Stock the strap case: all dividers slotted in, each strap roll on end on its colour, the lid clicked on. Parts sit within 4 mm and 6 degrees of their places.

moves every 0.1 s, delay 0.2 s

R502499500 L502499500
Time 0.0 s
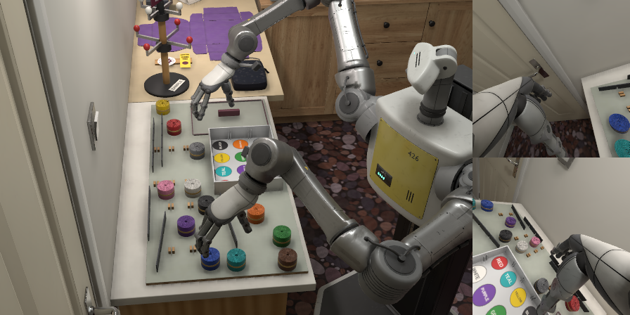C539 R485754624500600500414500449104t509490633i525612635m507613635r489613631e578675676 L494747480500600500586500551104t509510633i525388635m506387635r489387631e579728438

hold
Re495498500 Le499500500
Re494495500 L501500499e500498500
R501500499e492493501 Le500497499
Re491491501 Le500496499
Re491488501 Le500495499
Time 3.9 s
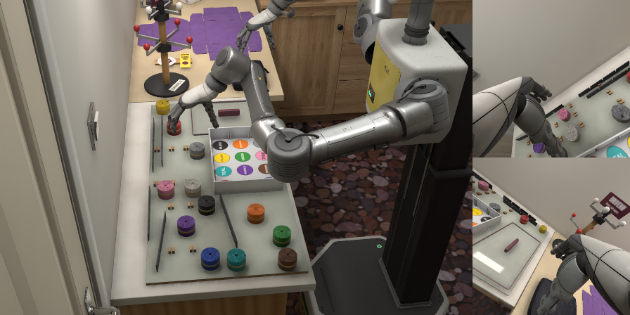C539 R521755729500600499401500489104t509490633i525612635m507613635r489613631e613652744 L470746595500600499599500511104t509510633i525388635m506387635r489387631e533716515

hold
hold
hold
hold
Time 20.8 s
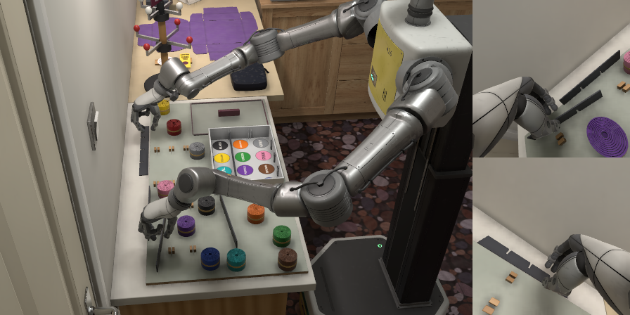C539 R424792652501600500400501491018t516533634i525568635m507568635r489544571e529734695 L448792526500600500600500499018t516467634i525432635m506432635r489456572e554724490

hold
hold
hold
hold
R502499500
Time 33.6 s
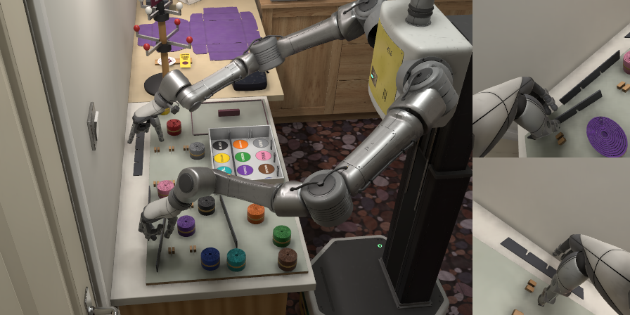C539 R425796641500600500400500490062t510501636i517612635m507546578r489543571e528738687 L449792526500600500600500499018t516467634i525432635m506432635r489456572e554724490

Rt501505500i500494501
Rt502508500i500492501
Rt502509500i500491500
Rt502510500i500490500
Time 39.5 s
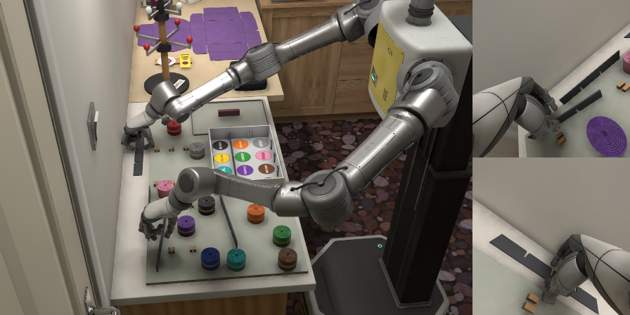C539 R417806640499600500400499490016t516528622i518572623m507547580r489543571e525736670 L449792526500600500600500499018t516467634i525432635m506432635r489456572e554724490

Rt500499501
Rt500501501i500500501
Rt500500501i500499500
R501501500t500504499i501495498m500500499r500500499
Rt501508498i502491497m500500497r500500497
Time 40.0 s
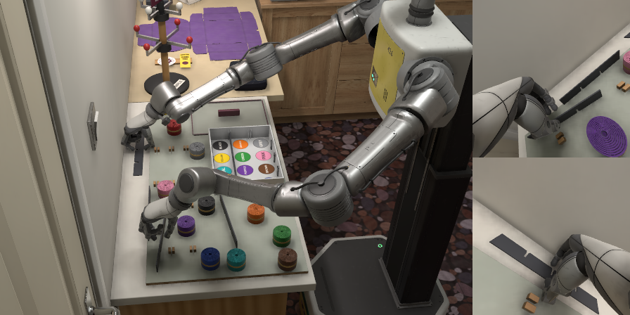C539 R417806640499600500400499490016t516528622i518573624m507547580r489543571e525736670 L449792526500600500600500499018t516467634i525432635m506432635r489456572e554724490

Rt501513497i502489496m500500496r500500497
Rt500511498i501491497r500500497
Rt499496502i498506503m500500502r500500503
Rt498491503i498509504r500500503
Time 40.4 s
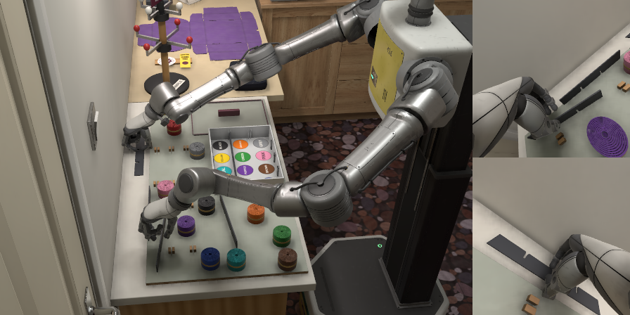C539 R416807640500600500400500490002t518537620i520562620m507547576r489544569e525736668 L448792526500600500600500499018t516467634i525432635m506432635r489456572e554724490

R503499501t498489503
Rt499493501i499505501m500500502
R503501501
Rt499495501
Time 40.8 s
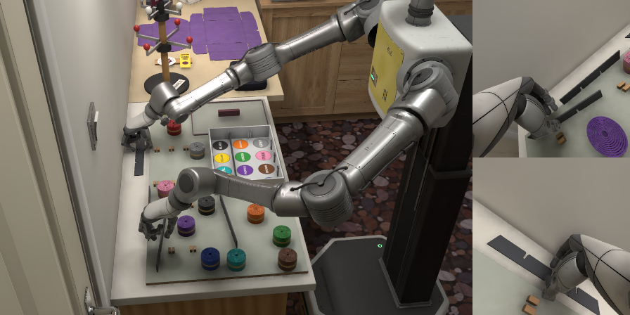C539 R416807640500600500400500490010t517532622i518569624m507547579r489544571e524736668 L449792526500600500600500499018t516467634i525432635m506432635r489456572e555724490

hold
Rt499496502i499503501
hold
Rt500499501i500500501
Rt501503501i501495500
R503500501t501504501i501494500
Ri501494499
Rt501504500
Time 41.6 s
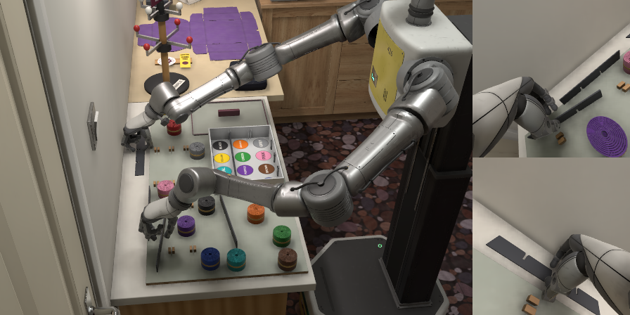C539 R416807640500600500400500490011t516531622i518568624m507547580r489544571e524735668 L449792526500600500600500499018t516467634i525432635m506432635r489456572e554724490

R503499501t501505500i500499499
hold
Rt501504500
R504499501t501504501
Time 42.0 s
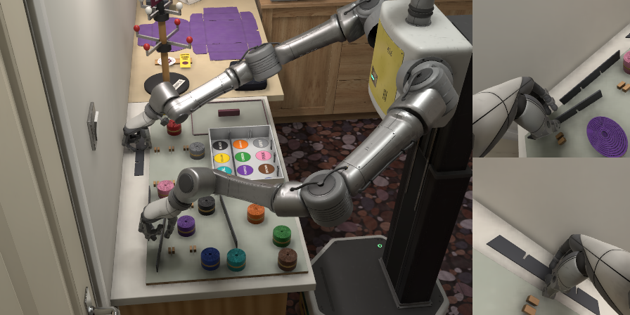C539 R416807640500600500400500490004t517536622i519565624m507547580r489544571e524735668 L449792526500600500600500499018t516467634i525432635m506432635r489456572e554724490

hold
R503500501t501504501
Rt501505500
R503500501t500501500i500498499
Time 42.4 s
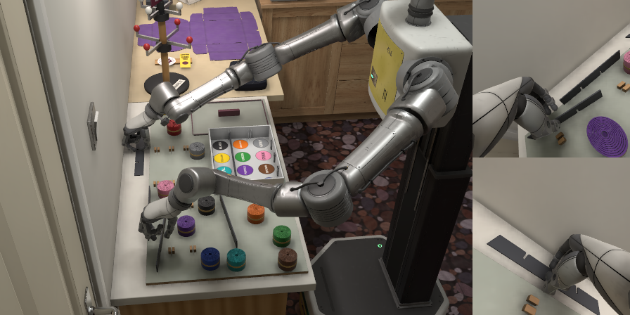C539 R416807640500600500400500490000t518541622i519566624m507547580r489544571e525736669 L449792526500600500600500499018t516467634i525432635m506432635r489456572e554724490

Rt500502499i501495498m500500498r500500499
Rt500502499i501494498m500500496r500500497
Rt500503499
Ri500496499m500500497r500500497
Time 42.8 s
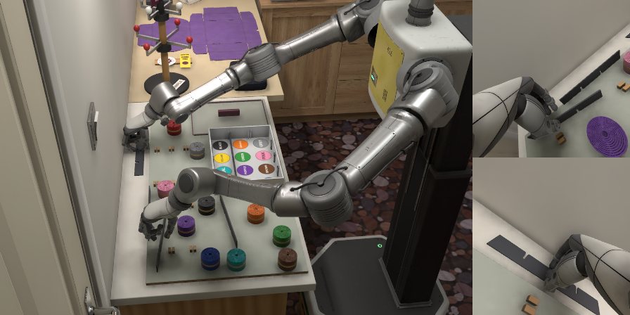C539 R416807640500600500400500490000t519544622i519565624m507547580r489544571e524736668 L449792526500600500600500499018t516467634i525432635m506432635r489456572e554724490

Rt500502500i500497499m500500497r500500497
Rm500500497r500500497
Rt500502500m500500497r500500497
Ri501497499m500500497r500501497
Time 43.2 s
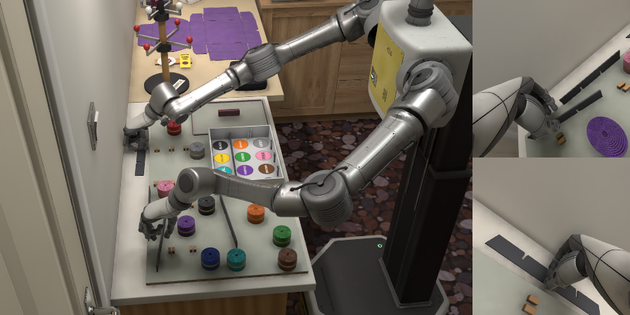C539 R416807640500600500400500490000t519546621i519560623m507547575r489544567e525736668 L449792526500600500600500499018t516467634i525432635m506432635r489456572e554724490

R503498501
R503496502500500499500t499499500i500499500m500500501r500500501
R504495504500499497500t499494501i499502501m500500506r500499505
R502496507501499495500t499491501i499504501m500500507r500499506
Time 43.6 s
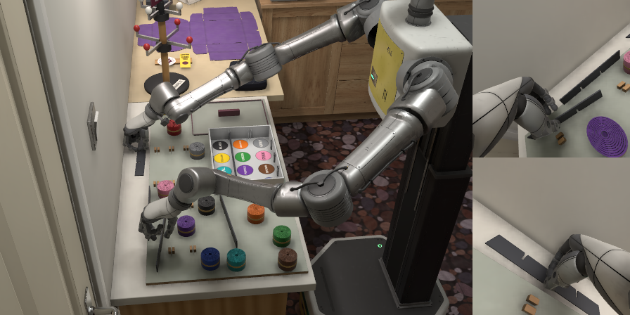C539 R416807640500600500400500490000t519547621i520560623m507547571r489544563e525736668 L449792526500600500600500499018t516467634i525432635m506432635r489456572e554724490

R502497509501500494500r500500506
R502495506501500495500e492474463
R504495504m500500502r500500502e493481480
R504494505e496492494
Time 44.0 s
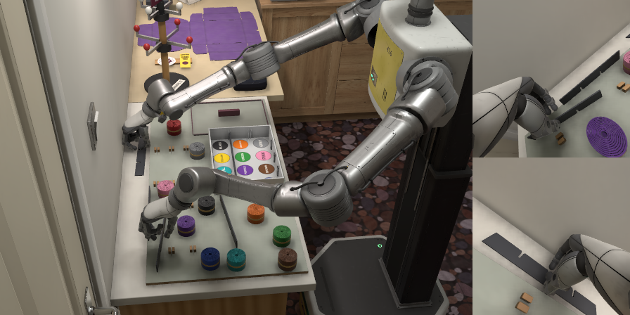C539 R416807642506600501401506490000t518539622i519564624m507547578r489543569e522731662 L449792526500600500600500499018t516467634i525432635m506432635r489456572e555724490

R506497504e499498501
hold
hold
Ri499502500
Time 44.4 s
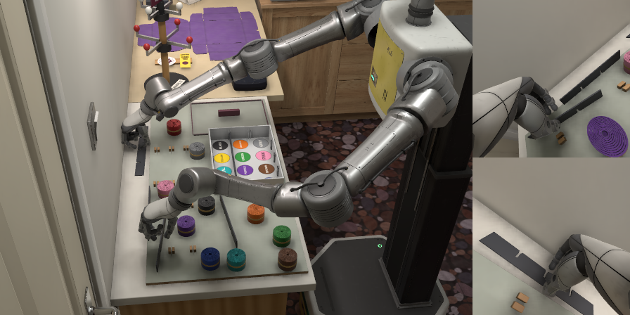C539 R416806643508600502401508489001t518538622i519563624m507546579r489543571e521726657 L449792526500600500600500499018t516467634i525432635m506432635r489456572e555724490

R507499502
R510501503499500499500e500509521
R510497505499500500500i499503501e503513539
R508494508499501501500i500501501e504512536
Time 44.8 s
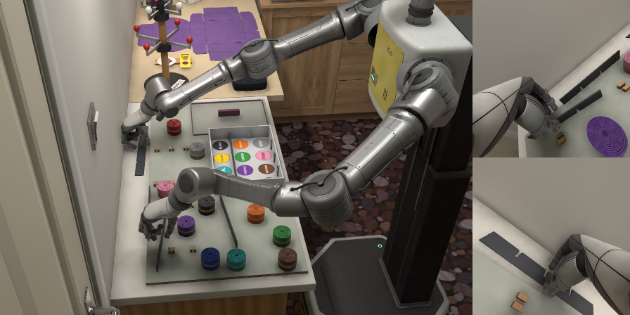C539 R416806643508600502401508489001t518538622i519563623m507547580r489543571e521726657 L449792526500600500600500499018t516467634i525432635m506432635r489456572e555724490

R506493507i500499500e503505517
R506497503e501501502
Re500499495
hold
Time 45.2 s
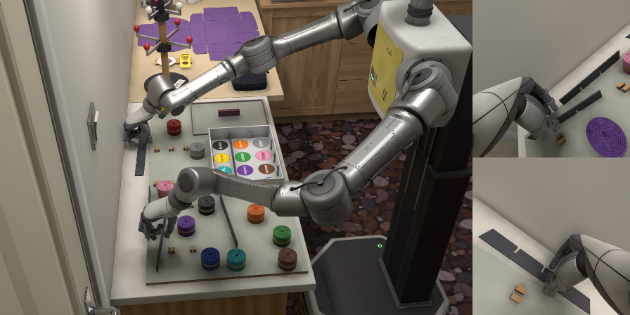C539 R417805645508600501401508490002t518538622i519565624m507547580r489543571e522730671 L449792526500600500600500499018t516467634i525432635m506432635r489456572e555725490

hold
hold
hold
R504497501
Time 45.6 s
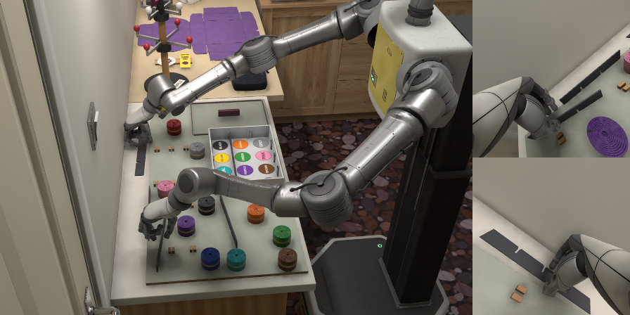C539 R417805645508600501401508490001t518538622i519564624m507547580r489543571e522730672 L448792526500600500600500499018t516467634i525432635m506432635r489456572e555724490

hold
R504498501
hold
hold
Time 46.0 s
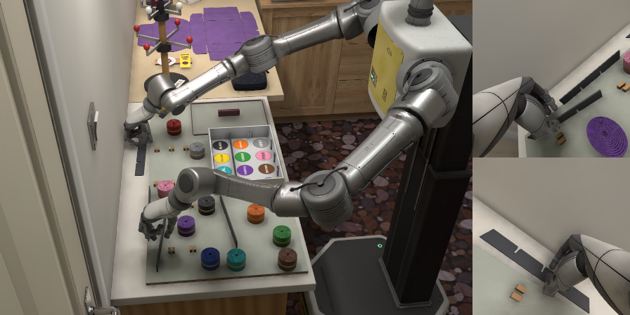C539 R418805645508600501401508490001t518538622i519564624m507547580r489543571e522730673 L449792526500600500600500499018t516467634i525432635m506432635r489456572e555724490

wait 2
Re500503497 Le497502503
L501498501
R503498501e499507503 Le497505501
Re499508505 Le497506500
Re499510506 Le497509500
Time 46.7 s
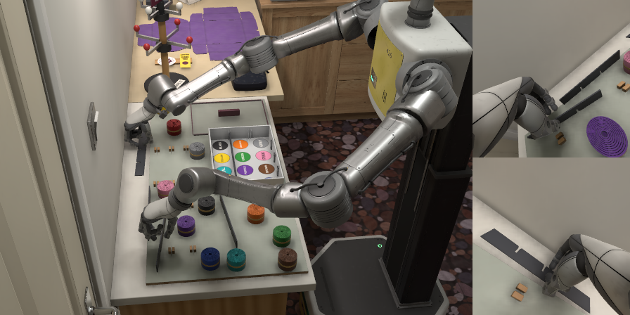C539 R418805645508600501401508490001t518538622i519564624m507547580r489543571e522731674 L448792526500600500600500499018t516467634i525432635m506432635r489456572e554725489

Re498509504 Le497507500
Re498510504 L502498500e497509500
R503498500e498512504 Le497510499
Re498512504 Le497510500
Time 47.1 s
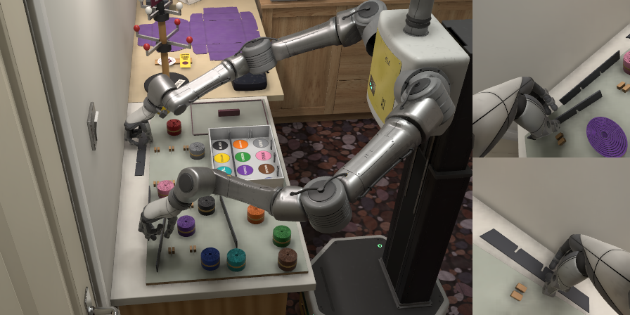C539 R418805645508600501401508490001t518538622i519564624m507547580r489543571e522735679 L448792526500600500600500499018t516467634i525432635m506432635r489456572e554728488

Re497512503 Le496510500
Re497512503 Le496510500
Re497513503 Le496511500
Re497513502 Le496512500
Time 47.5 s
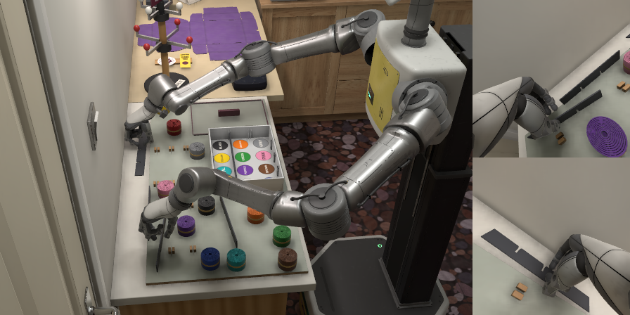C539 R418805645507600501401507490001t518538622i519564624m507547580r489543571e521740683 L449792526500600500600500499018t516467634i525432635m506432635r489456572e554731486

Re497513501 Le496512500
Re497512500 Le496511501
Re497511500 Le496511501
Re497511499 Le496510502
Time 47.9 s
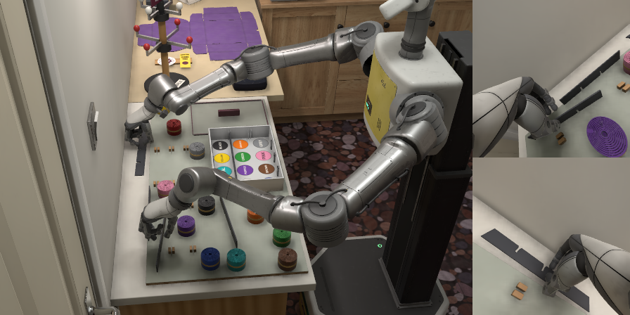C539 R418805645508600501401508490001t518538622i519564624m507547580r489543571e520746687 L449792526500600500600500499018t516467634i525432635m506432635r489456572e554736484

Re497511498 Le496510502
Re497509497 Le496509502
Re498507497 L501499500e497508502
Re498506497 L501500501e497507503
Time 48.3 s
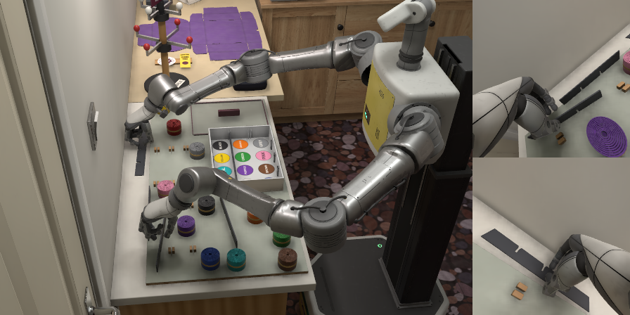C539 R418805645508600501401508490001t518538622i519564624m507547580r489543571e520750689 L449792526500600500600500499018t516467634i525432635m506432635r489456572e554740483

Le497507503
R501500500
R501500500e499503495 Le497503503
hold
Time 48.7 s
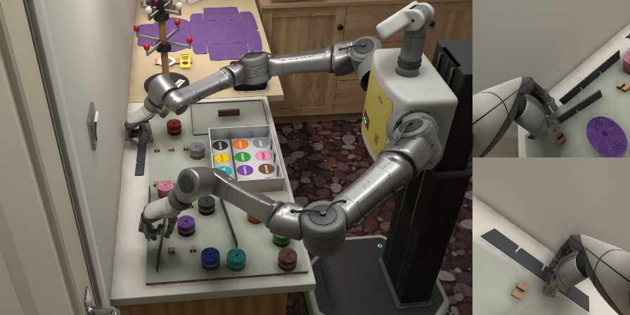C539 R418805645508600501401508490001t518538622i519564624m507547580r489543571e519753690 L449792526500600500600500499018t516467634i525432635m506432635r489456572e553742483

hold
hold
hold
R501499500
